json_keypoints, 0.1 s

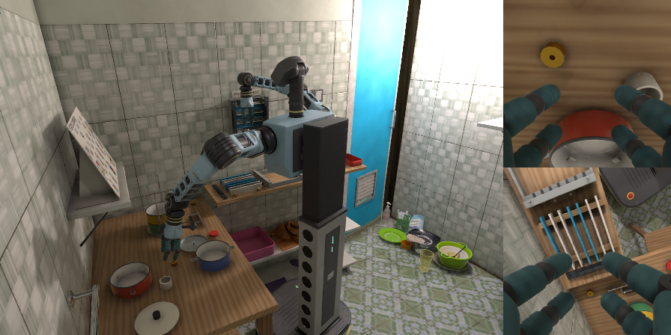R 404 -20 451, -1 0 -100, -80 60 1, 22, tips 19 -19 131, 19 19 131, -19 19 131, -19 -19 131. L 161 612 92, 9 25 -96, -95 32 -1, 41, tips 19 29 131, 19 -28 131, -19 -29 131, -19 29 131. Base. Camera -806 987 817, 71 -60 -37, -66 -75 -5
{"right": {"points": [404.4, -20.2, 570.6, 420.8, -32.5, 450.5, 386.8, -7.3, 450.7], "thumb": [18.5, -19.1, 130.7], "index": [18.6, 19.4, 131.3], "middle": [-18.6, 19.1, 130.8], "ring": [-18.6, -19.1, 131.0]}, "left": {"points": [149.5, 582.1, 207.6, 131.9, 621.2, 91.5, 189.6, 602.0, 92.2], "thumb": [18.6, 28.6, 131.0], "index": [18.6, -28.5, 131.3], "middle": [-18.6, -28.9, 131.3], "ring": [-18.6, 28.7, 130.9]}, "base": [0.0, 0.0, 0.000]}

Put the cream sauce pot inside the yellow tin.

{"right": {"points": [404.3, -20.0, 570.7, 420.7, -32.3, 450.6, 386.7, -7.1, 450.8], "thumb": [18.5, -19.9, 130.8], "middle": [-18.6, 18.5, 130.8], "ring": [-18.6, -19.5, 131.0]}, "left": {"points": [104.7, 608.3, 192.8, 85.5, 651.6, 78.3, 144.2, 633.8, 78.2], "thumb": [18.6, 28.7, 131.0], "index": [18.6, -28.9, 131.4], "middle": [-18.6, -29.3, 131.4], "ring": [-18.6, 29.5, 130.7]}, "base": [0.1, 0.0, -0.001]}
